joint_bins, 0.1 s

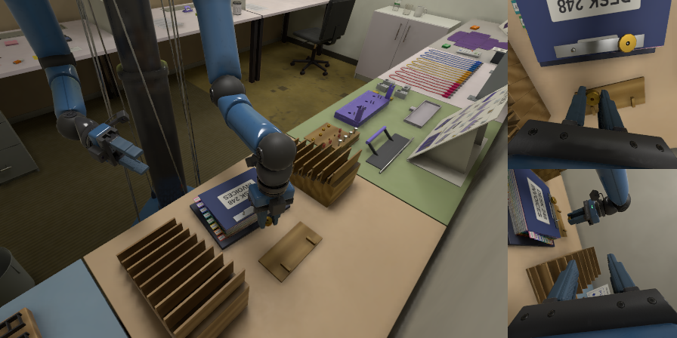R joints -11 -33 120 85 -32 10, 387 -39 207, 73 67 -10, 15 -2 99, 50. L joints 2 23 80 0 -103 -1, 572 236 99, 1 0 -100, -2 100 0, 23. Torso joints 794. Base. Camera 936 42 656, -68 27 -68, 33 94 5

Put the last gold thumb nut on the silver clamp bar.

128 128 128 128 128 128 136 125 123 135 130 126 144 0 128 128 128 128
